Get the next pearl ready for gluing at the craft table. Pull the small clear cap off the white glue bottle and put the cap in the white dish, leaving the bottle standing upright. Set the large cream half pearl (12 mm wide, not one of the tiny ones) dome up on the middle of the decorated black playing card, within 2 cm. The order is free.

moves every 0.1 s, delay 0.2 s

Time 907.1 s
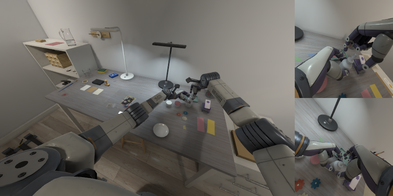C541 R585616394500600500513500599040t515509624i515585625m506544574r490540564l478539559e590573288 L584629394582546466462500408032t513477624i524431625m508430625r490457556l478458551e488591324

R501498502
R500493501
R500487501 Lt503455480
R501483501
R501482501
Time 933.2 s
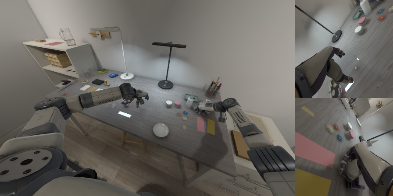C541 R601646375504596528416488552000t517535606i519556608m506544567r490540559l479540554e602590274 L491627384497598518433512427085t516504624i524403626m506403625r490460566l478461560e402579320

Rm500501499r499501499
R500500500
R500498500
R500496500
R499490499
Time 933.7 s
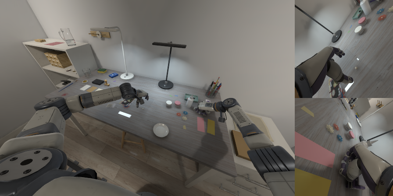C541 R601646375504596528416488552001t517535606i519556608m506544564r490542558l478541552e602590274 L491627384497598518433512427085t516504624i524403626m506403625r490460566l478461560e402579320

R496486496
R487488487500501500500
R476494476500503500500
R468498467500504500500
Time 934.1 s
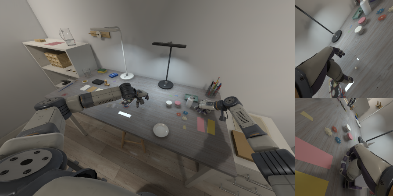C541 R600643373504596528416488553001t517535606i519556608m506545564r490542558l478541552e604591272 L492628384498598518432512427085t516504624i524403626m506403625r490460566l478461560e402580321

R463499463501504501500
R461499462501503501500
R460499461500503500500e514510467
R460499462499504500500e511508472
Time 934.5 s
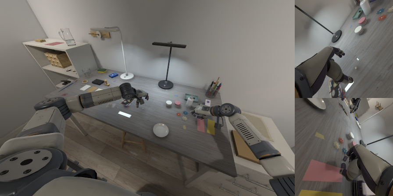C541 R586641360506596528419488557001t517535606i519556608m506545564r490542558l478541552e613600256 L491627384497598518433512427085t516504624i524403626m506403625r490460566l478461560e402579320

R460500462500504501500e507509474
R461500462500504501500
R462500463500503501500
R467504468499503501500
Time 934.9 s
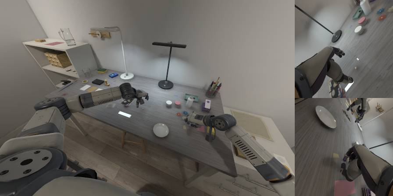C541 R570642343507596528422488562001t517535606i519556608m506545564r490542558l478541552e617605243 L492628384498598518432512427085t516504624i524403626m506403625r490460566l478461560e402580321

R475508476499502500500
R486512486
R494514494500501500500
R499510499t500501500i500498500
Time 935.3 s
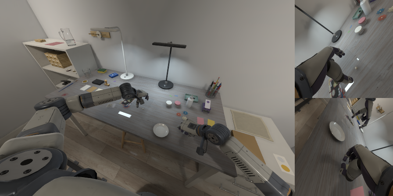C541 R558643331508596527424488564001t517535606i519556608m506545564r490542558l478541552e617609236 L491627384497598518433512427085t516504624i524403626m506403625r490460566l478461560e402579320

Rt500499500i500501500
Rt500497500i500503500
Rt500495501i499505500
Rt500492502i499510500m500499504r500500502l500499502
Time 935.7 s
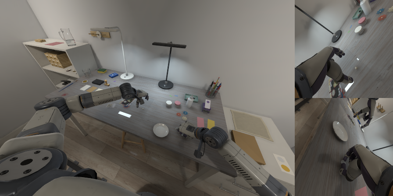C541 R557646330508596528425488565001t517534606i519557608m506545564r490542558l478541552e616611234 L491627384497598518433512427085t516504624i524403626m506403625r490460566l478461560e402579320

Rt500494501i499508500m500500506l501498503
Rt500495501i499504500m500500506r500499506l501498506
Rt501497500m500500506
Rt501497500r500499505
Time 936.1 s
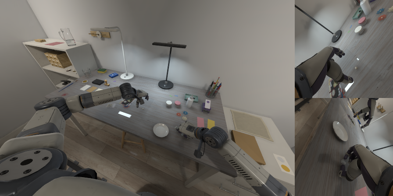C541 R557646330508596527425488565012t517528606i518566608m506544569r490541560l479539555e616611235 L491627384497598518433512427085t516504624i524403626m506403625r490460566l478461560e402579320

Rr500500502
R500500500m500500501r500500502l500500501
R500498500m500500501
R501497501498499502500t500499501
R501495501496499504500t500502501
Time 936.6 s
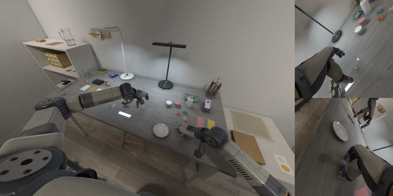C541 R557646330508596527425488565014t517526606i517566608m506544573r490540565l479539559e616611235 L491627384497598518433512427085t516504624i524403626m506403625r490460566l478461560e402579320

R501493501492499507500
R501491501489498510500t500503500
R501492503487498512500
R502496503486498512500
